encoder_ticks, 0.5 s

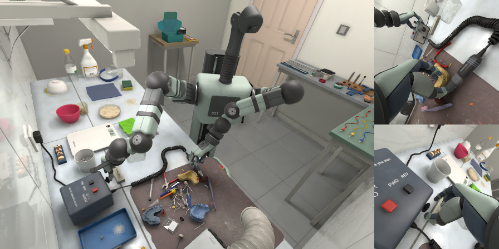R joints 131 21 -4 75 65 -48 80, 458 -500 69, 20 -4 -98, -82 -55 -14, 22, tips 12 15 104, 13 64 105, 5 37 62, -8 34 55. L joints 128 -2 69 113 38 8 -40, 380 -139 59, 14 7 -99, -41 91 0, 30, tips 13 -18 105, 20 -61 105, 5 -60 105, -8 -34 56. Torso joints 577. Base. Camera 942 -295 728, -77 12 -62, 6 99 11
3544,2282,2008,2897,2791,1500,2954,22,12,15,104,13,64,105,5,37,62,-8,34,55,3502,2027,2832,3330,2477,2134,1589,30,13,-18,105,20,-61,105,5,-60,105,-8,-34,56,577,0,0,2048

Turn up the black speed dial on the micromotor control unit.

3265,2064,1716,2663,2832,1205,2801,22,12,15,104,13,64,105,6,37,61,-8,34,55,3502,2026,2832,3330,2478,2133,1590,30,13,-18,105,20,-60,105,5,-60,105,-8,-33,56,577,0,0,2048
